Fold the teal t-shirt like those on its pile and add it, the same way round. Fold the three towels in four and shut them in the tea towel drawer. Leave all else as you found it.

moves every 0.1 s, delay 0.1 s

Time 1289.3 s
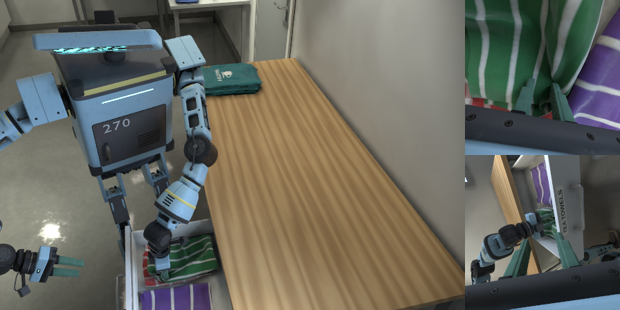C540 R385760421584550520452587488041e291692454 L440811450500600500522500402027e475710501

hold
hold
hold
L500501500500500500509
L499501502
L498501504500501500513
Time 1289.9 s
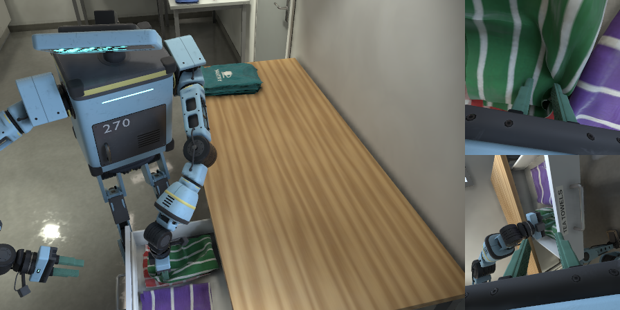C540 R385760421584550520452587488041e291692454 L440812450500600500522500402035e475711501

L499500504
L500500504500500500509
L499501505
L499501505500500500508
L498501505
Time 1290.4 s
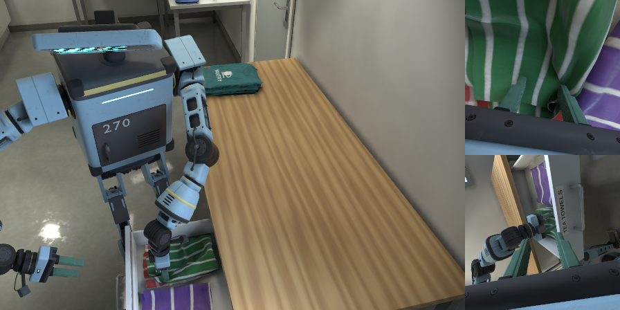C540 R385760421584550520452587488041e291692454 L439812452500600500521500402059e477711502

L499501504500500500508
L499501504
L499500504500500500508
L499501505
L499501505500500500508
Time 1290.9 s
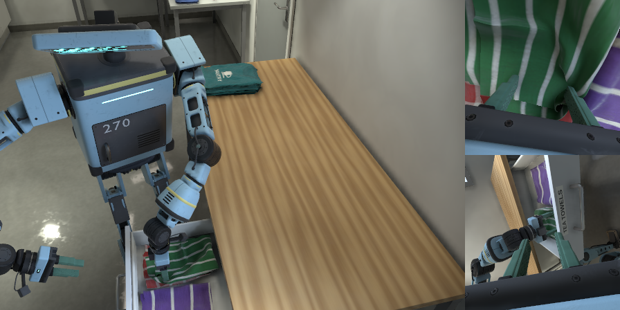C540 R385760421584550520452587488041e291692454 L439812454500600500521499402076e478710502

L499501505
L499501504
hold
hold
hold
L499494500501500500500
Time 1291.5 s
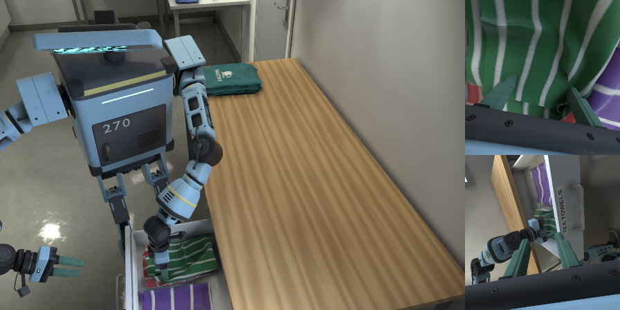C540 R385760421584550520452587488041e291692454 L438812456500600499521499402084e480710502

L498489500
L495488498
L491492498
L488495497
L486496496
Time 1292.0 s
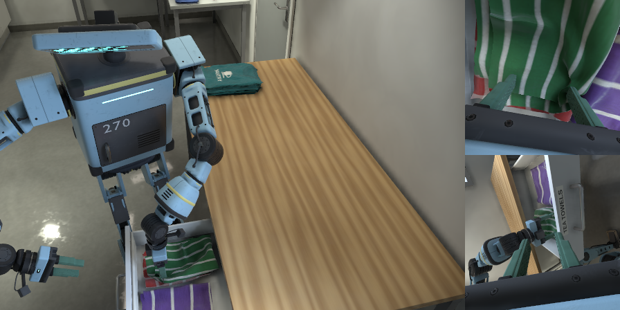C540 R385760421584550520452587488041e291692454 L436808456500600500521500402084e480707501

L485497496
L485497496
L486496497
L489495498
L493491498
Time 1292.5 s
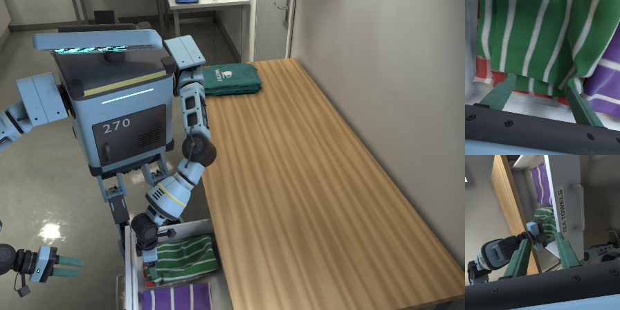C540 R385760421584550520452587488041e291692454 L428806454500600500521500402084e474707499

L496488499
L499486499
L500484500
L505478502
L509472503
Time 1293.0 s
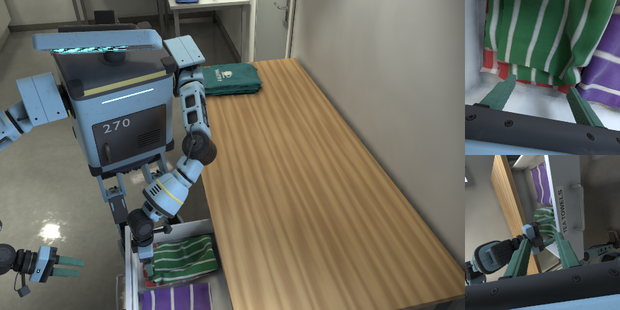C540 R385760421584550520452587488041e291692454 L426799454500600500521500402084e475703498

L512469504
L513469504
L513469504
L512469504
L512469504
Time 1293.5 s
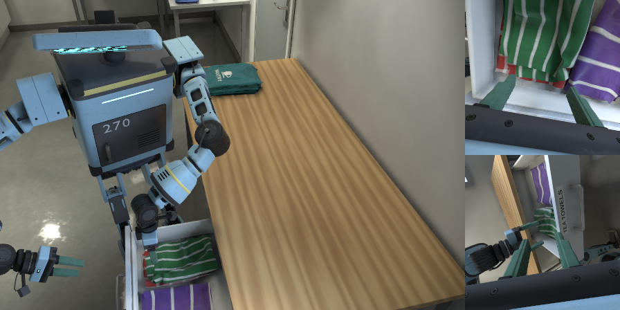C540 R385760421584550520452587488041e291692454 L432783455500600500521500402084e487692497

L512469504501499501500
L513469504
L512471504
L507483502
L502494501
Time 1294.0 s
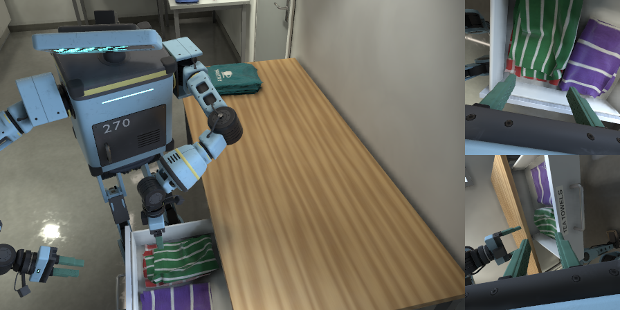C540 R385760421584550520452587488041e291692454 L439767457499600500522500402084e497681499

hold
hold
R501502500 L504500501
R501505501 L508499502500500500503
R501509502 L513497504
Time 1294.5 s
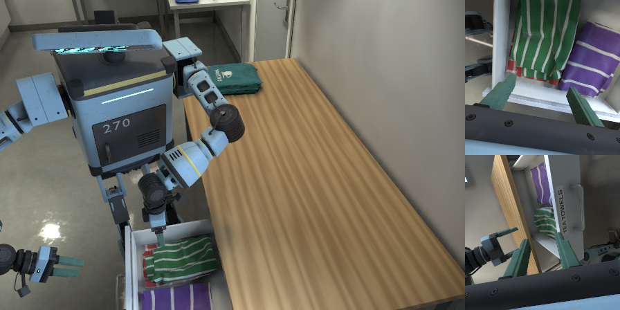C540 R385760421584550520452587488041e291692454 L440765457499600501522501402084e498680500

R502511502 L516496506500501500504e513491507
R503514502 L521495508
R503517502 L525493509500500500503
R503520503 L530492511
R504522503500501500500 L533492512500500499504
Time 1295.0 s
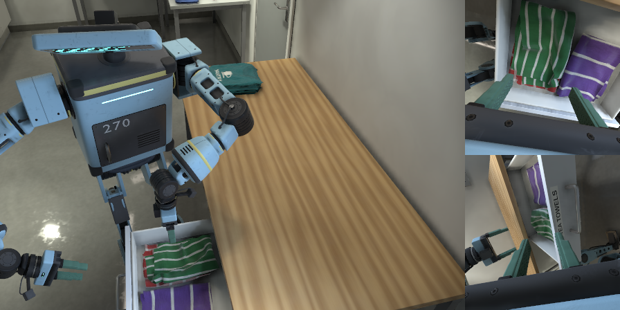C540 R387767422585550520452587488041e293697454 L450763460499600500521500402092e507676504

R504523503 L534492512
R504523504 L535491512500500500503
R504523504e508519504 L535492513
R504524504e508521506 L534492513500500500503
R504524503e509520506 L534491513
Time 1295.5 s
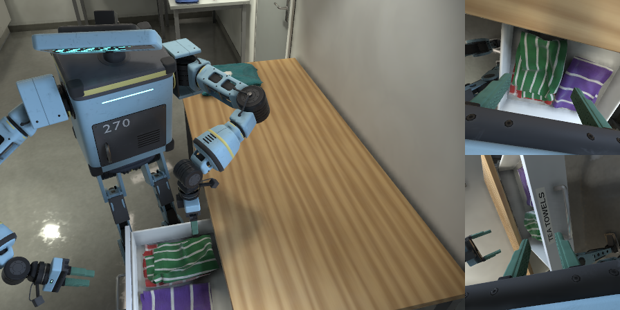C540 R389779423585549519452587489041e297706455 L469758466500600500521500402099e520671516

R504523503e509519505 L534491513500500500503
R504523503500501501500e509517505 L535491512
R504523504 L534492512501500500503
R504520503 L531491511
R503519503 L527494510
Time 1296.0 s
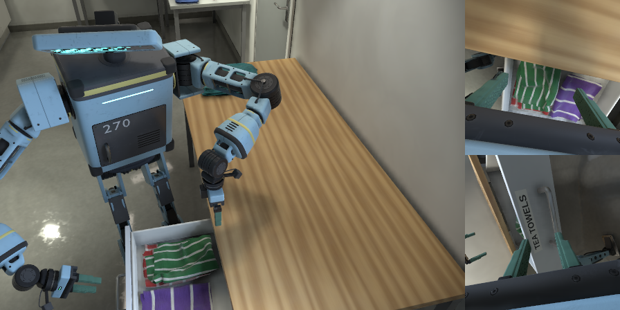C540 R391792425585550519451587489041e303716457 L488753472500600500521500402108e531668530

R502515502 L522495508
R502512502 L518496506e505494513
R501510501 L513497505
R501507501 L510497503
L505499502
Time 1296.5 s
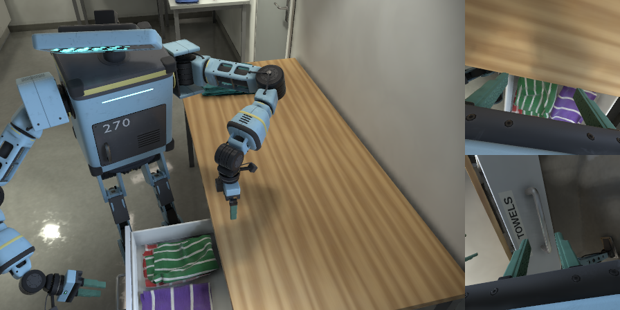C540 R392799426585550519451587489041e307721459 L499750476500600500521500402108e535665538

hold
hold
hold
R502501501
R504502502500500500497
R506504503
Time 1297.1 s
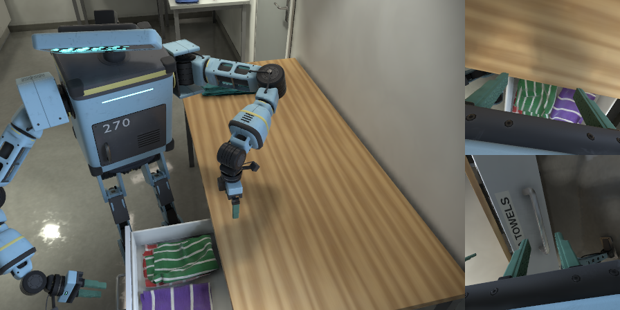C540 R393801426585550519451587489041e308722459 L501750477500600500521500402108e535665539

R507505504
R510506505
R511507506
R514508508
R515509509500501500497
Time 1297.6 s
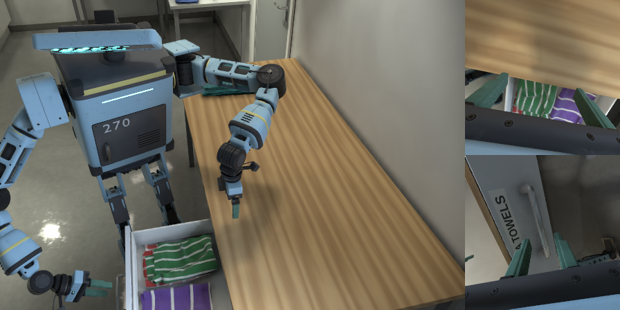C540 R397803428585550519451587489038e311725460 L501750477500600500521500402108e535665539

R514508508
R513507507
R511506505
R509505504
R506504503
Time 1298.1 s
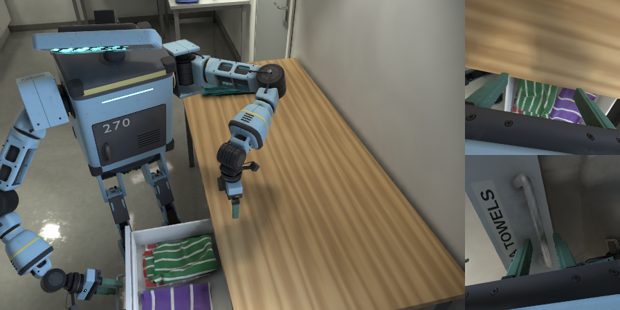C540 R405808432585550518451587490035e315729461 L501750477500600500521500402108e535665539

R504503503
R502501501
hold
R500500500500500500465
hold
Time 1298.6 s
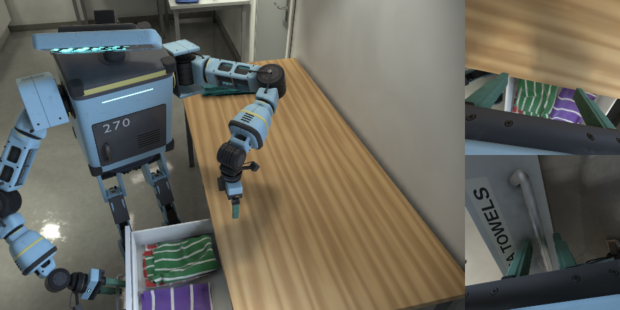C540 R407809433585550518451587490035e317730461 L501750477500600500521500402108e535665539

hold
hold
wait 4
R502498500
R504498501
R508498502
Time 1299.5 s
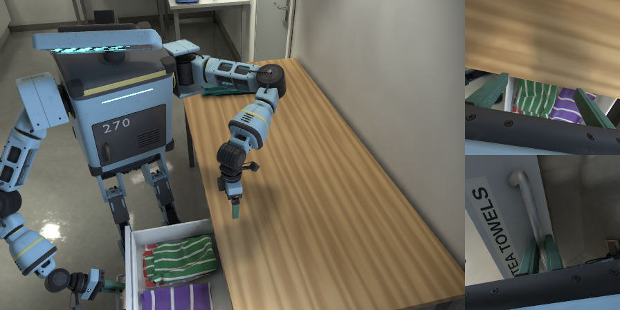C540 R406809433585550518451586489012e317730461 L501750476500600500521500402108e535665539

R513498503
R519498505
R526498506
R530498507
R532498508
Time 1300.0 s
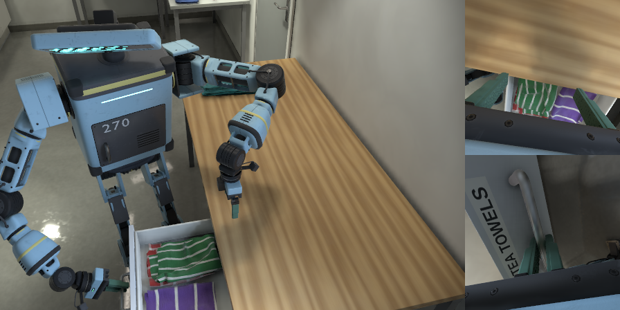C540 R411809434584551518450586489012e318731461 L500750477500600500521500402108e535665539

R533498508501500498500
R534498508
R534498508
R534498508
R534498508
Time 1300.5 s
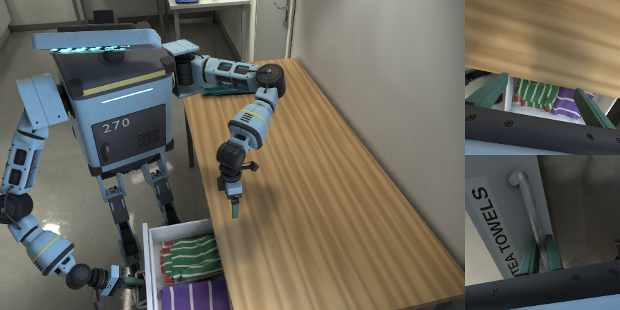C540 R424809437584551518450586489012e326733460 L500750477500600500521500402108e535665539

R535498508
R534498508
R534498508
R534498508
R534498508
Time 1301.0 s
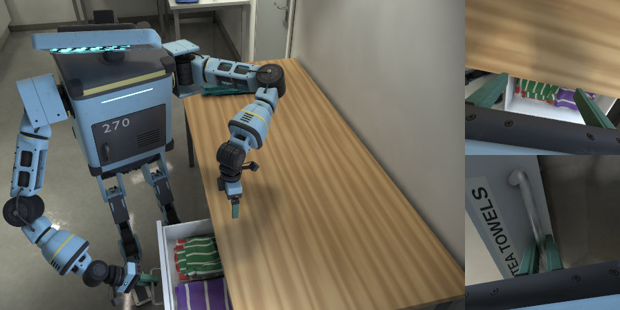C540 R437809440584551518450586489012e335736459 L500750477500600500521500402108e535665539

R533498508
R534498508
R534498508
R534498507
R533498507
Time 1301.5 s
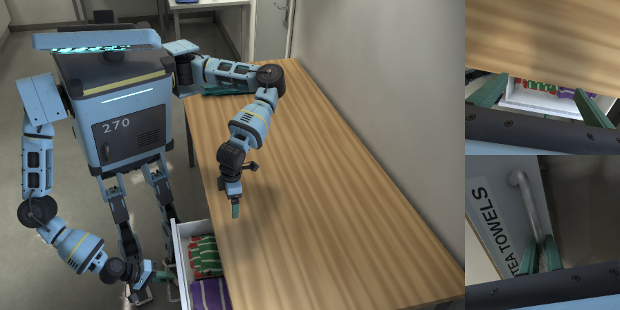C540 R450809443584551519451586489012e345737459 L500750477500600500521500402108e535665539

R533498507
R533498507
R533498507
R534498507
R534498507
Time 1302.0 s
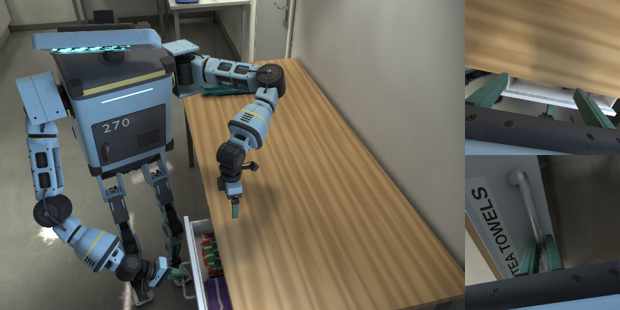C540 R463809446584550519451586489012e357738461 L500750477500600500521500402108e535665539

R532498507
R529498506
R526498505
R523498504
R520498503
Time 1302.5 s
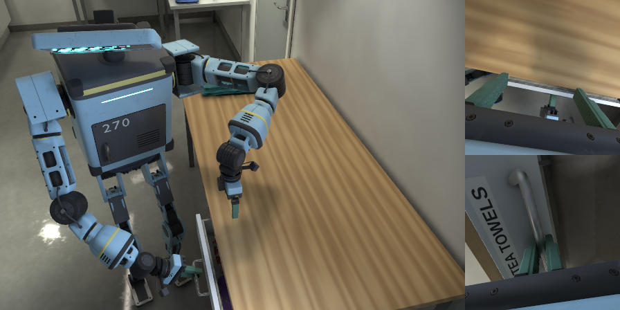C540 R474809448584550519451586489012e369738464 L500750477500600500521500402108e535665539

R517498503
R514498502
hold
hold
hold
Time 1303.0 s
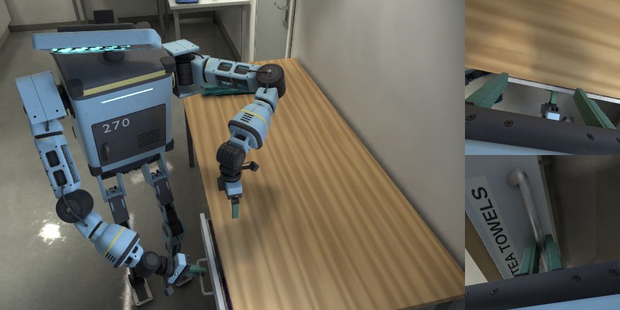C540 R477809449584550519451586489012e373738465 L500750477500600500521500402108e535665539

hold
Re505503506
Re505505510
hold
Re507504511
R510498501
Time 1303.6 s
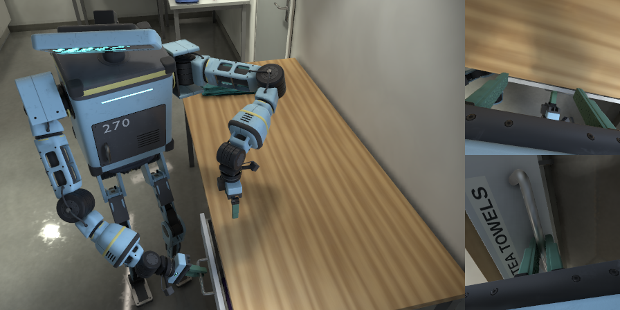C540 R477809449584550519451586489012e373739467 L500750477500600500521500402108e535665539

R512498502
R513498502e513500508
R514498502e513500508
R514498502500501499500
R514498502
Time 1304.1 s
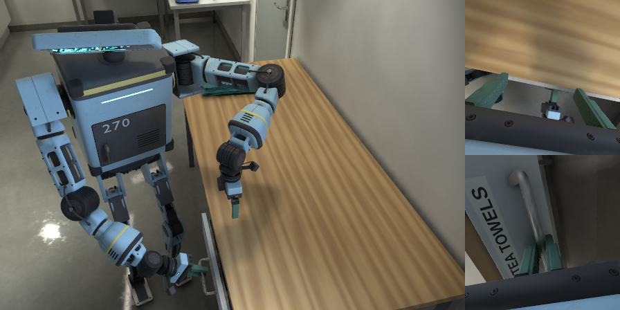C540 R479809449584550519451586489012e375740470 L500750477500600500521500402108e535665539

R514498502
R514498502
R514498502
R514498502
R514498502
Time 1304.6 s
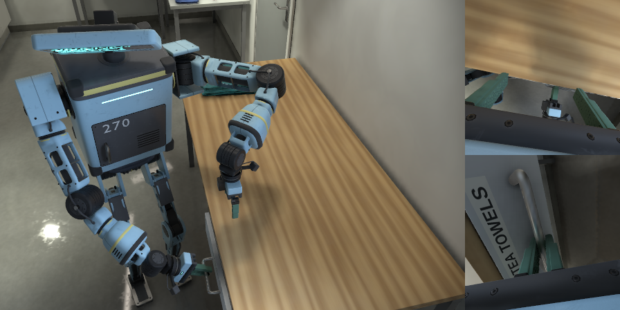C540 R482809450584550519451587489012e379739471 L500750477500600500521500402108e535665539

R514498502
R513498502
R513498502
R514498502
R514498502
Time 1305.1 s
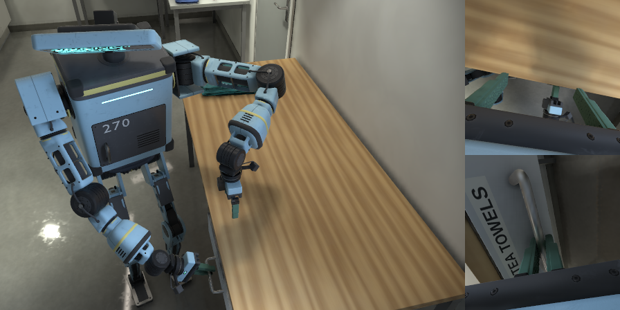C540 R485809451584550519451587489012e384738472 L500750477500600500521500402108e535665539

R514498502
R513498502
R513498502
R514498502
R501500499500500500500
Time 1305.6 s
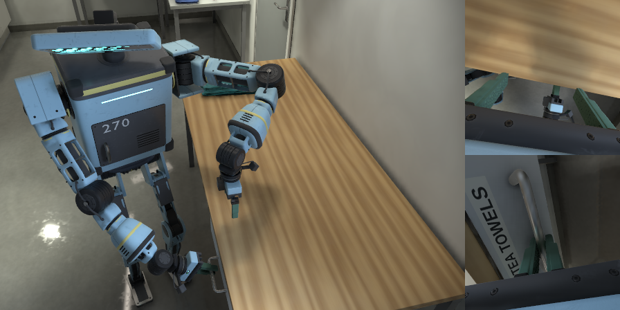C540 R487809451585550519451587489012e388736473 L500750477501600500521500402108e535665539

R500499499500501499500
hold
hold
hold
hold
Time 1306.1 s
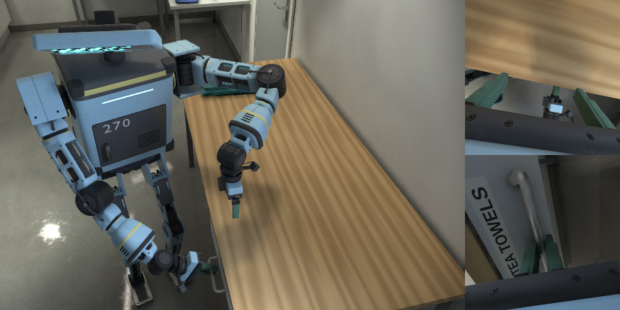C540 R487809451585550519452587489012e387737473 L501750477500600500521500402108e536665539

R501497499500501500522
hold
R497498498
R492499499
R490496497
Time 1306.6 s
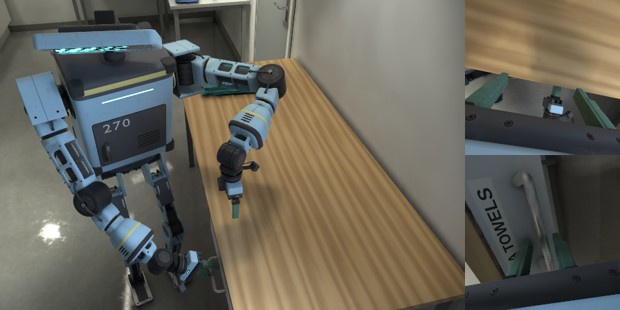C540 R487808450585550518451587490034e386737472 L501750477500600500521500402108e535665539

R487493497
R484490496
R481488496500500500507
R479486495
R477483494500501500517
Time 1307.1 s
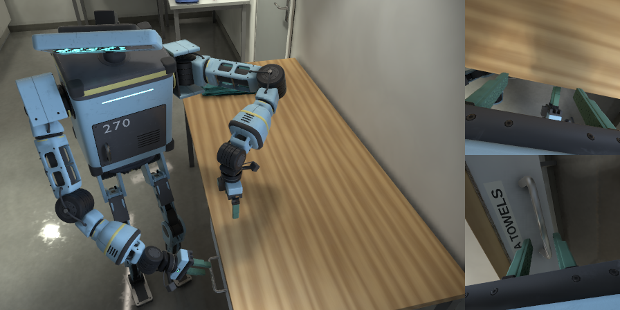C540 R479803449585550518451587490041e371741468 L501750477500600500521500402108e535665539

R476481494
R476480494500500499511e466494483
R477480494
R478479494500499500510
R478479494
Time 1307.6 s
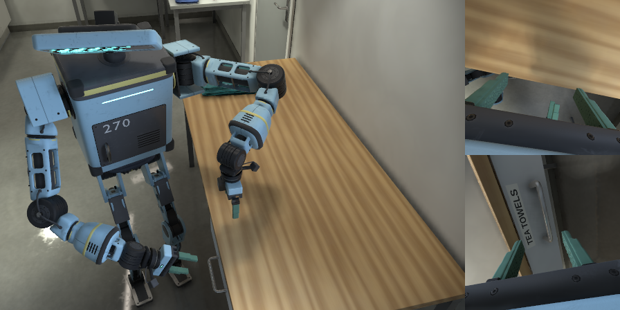C540 R466793446585550517451587490070e352739460 L501750477500600500521500402108e535665539

R477479494500500500511
R477480494
R477479494500500499510
R478479494
R478480495500500500508
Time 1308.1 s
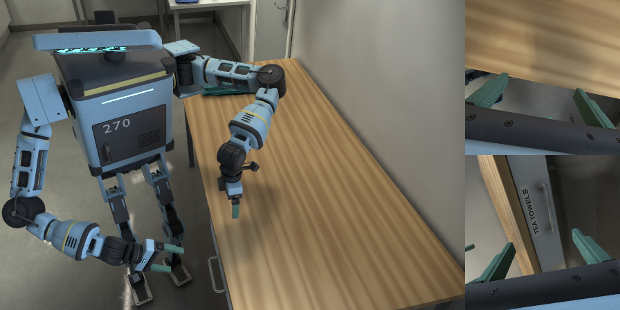C540 R453782443585550517451587490094e337733455 L501750477500600500521500402108e535665539

R480482495
R483484495501499500506
R486486496
R488489497500500500500
R491492498
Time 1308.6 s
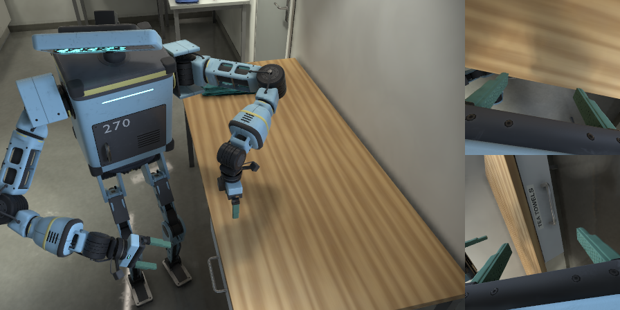C540 R443773441585550518451587490108e326728453 L501750477500600500521500402108e535665539

R494494498
R497497499
hold
hold
hold
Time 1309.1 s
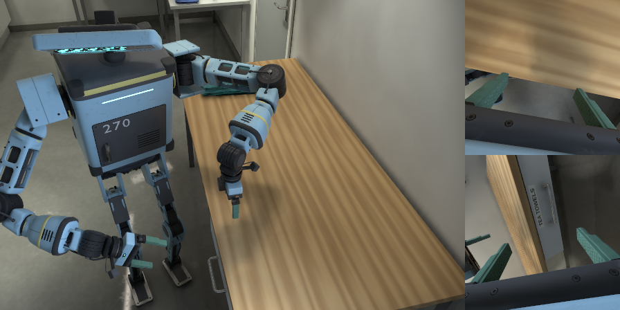C540 R441771441585550517451587490108e322726453 L501750477500600500521500402108e535665539

hold
hold
hold
hold
hold
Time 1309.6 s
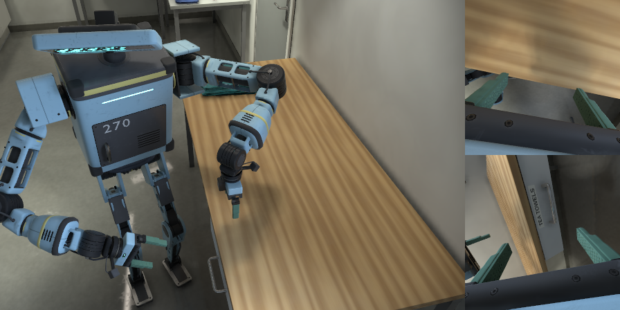C540 R441771441585550517451587490108e322726453 L501750477500600500521500402108e535665539

done
